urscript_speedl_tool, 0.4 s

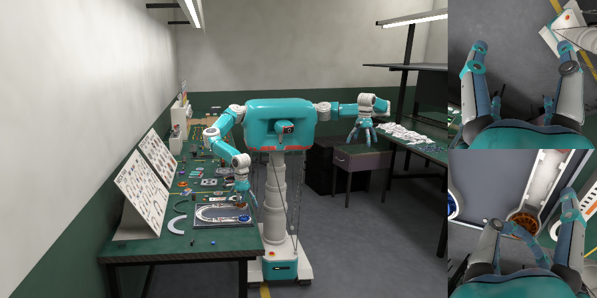R 69 686 1325, 0 100 -1, 39 1 92, 0, tips 0 -3 109, 77 0 122, 0 4 109, -75 0 122. L 711 444 1527, 0 100 0, -100 0 -4, 126, tips 0 73 123, 73 0 123, 0 -73 123, -73 0 123. Base. Camera 1516, -1 30 96, 100 2 0

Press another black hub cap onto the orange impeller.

speedl(in_tool([-0.001, -0.001, -0.025, 0.00, 0.00, 0.00]), a=5) # right
rq_move(254) # right
set_thumb([0.000, 0.000, 0.000]) # right
set_index([-0.003, 0.000, -0.001]) # right
set_middle([0.000, 0.000, 0.000]) # right
set_ring([0.000, 0.000, 0.000]) # right
speedl(in_tool([0.001, 0.000, 0.000, 0.00, 0.00, 0.00]), a=5) # left
rq_move(0) # left
set_thumb([0.000, 0.000, 0.000]) # left
set_index([0.000, 0.000, 0.000]) # left
set_middle([0.000, 0.000, 0.000]) # left
set_ring([0.000, 0.000, 0.000]) # left
set_base([0.000, 0.000, 0.000])
